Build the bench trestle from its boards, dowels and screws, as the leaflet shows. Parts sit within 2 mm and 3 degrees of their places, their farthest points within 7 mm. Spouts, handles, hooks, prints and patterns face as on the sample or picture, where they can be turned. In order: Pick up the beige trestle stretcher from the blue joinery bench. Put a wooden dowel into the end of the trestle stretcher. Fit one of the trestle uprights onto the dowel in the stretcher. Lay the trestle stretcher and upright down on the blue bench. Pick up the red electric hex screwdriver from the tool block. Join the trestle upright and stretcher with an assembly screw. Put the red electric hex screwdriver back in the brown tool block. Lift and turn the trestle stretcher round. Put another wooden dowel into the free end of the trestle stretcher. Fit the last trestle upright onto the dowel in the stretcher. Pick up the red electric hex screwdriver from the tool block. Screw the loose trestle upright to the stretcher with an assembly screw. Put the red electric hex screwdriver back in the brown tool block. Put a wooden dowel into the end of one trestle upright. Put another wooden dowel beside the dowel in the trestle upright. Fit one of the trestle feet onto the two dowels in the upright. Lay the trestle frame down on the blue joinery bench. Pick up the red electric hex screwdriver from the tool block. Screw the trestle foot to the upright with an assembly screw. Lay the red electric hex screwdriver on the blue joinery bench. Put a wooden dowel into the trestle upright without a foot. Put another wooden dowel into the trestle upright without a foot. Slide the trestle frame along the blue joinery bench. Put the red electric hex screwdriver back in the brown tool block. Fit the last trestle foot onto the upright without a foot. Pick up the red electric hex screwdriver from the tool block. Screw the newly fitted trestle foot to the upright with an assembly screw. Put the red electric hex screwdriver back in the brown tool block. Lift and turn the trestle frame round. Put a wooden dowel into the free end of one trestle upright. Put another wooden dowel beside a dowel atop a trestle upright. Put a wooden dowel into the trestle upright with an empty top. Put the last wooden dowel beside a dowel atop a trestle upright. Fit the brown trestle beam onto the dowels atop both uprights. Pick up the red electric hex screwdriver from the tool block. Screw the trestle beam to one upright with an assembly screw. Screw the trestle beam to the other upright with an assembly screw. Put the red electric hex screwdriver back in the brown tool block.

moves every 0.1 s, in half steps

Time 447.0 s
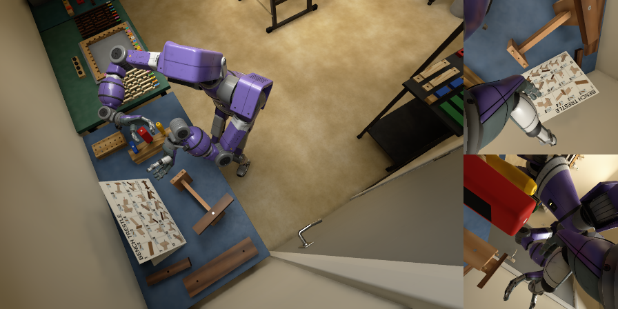C568 R385752375553501415585503553060t515509624i521584625m504584625r487585622e353728471 L407738325430500428499400501087t515504624i521402626m504402625r487402622e473775359

R501500498 L498502499
hold
L501502498
hold
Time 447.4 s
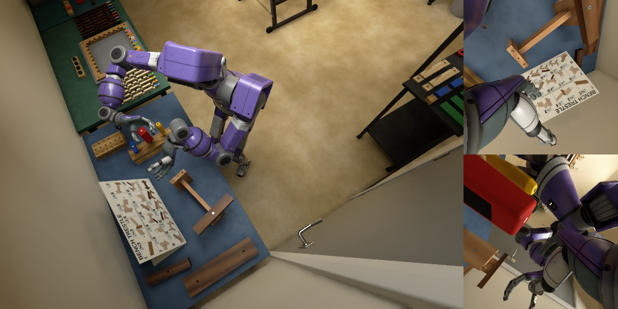C568 R385752375553501415585503553060t515509624i521584625m504584625r487585622e353728471 L407739325431500428499400501087t515504624i521402626m504402625r487402622e473775359

hold
hold
B501502501
B504505503
B507510505
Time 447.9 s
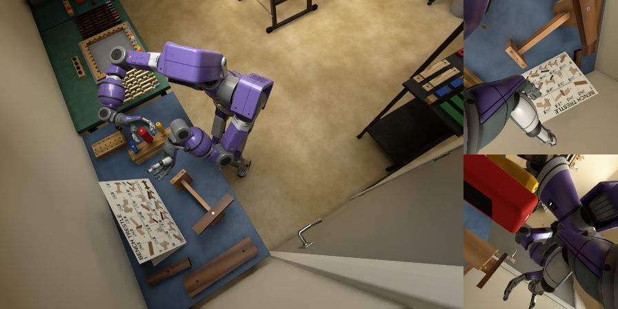C568 R386752374553501415585504553060t515509624i521584625m504584625r487585622e353728469 L408739323431500428499400501087t515504624i521402626m504402625r487402622e474776358

B510514507
B513518509
B515522511
B517526513
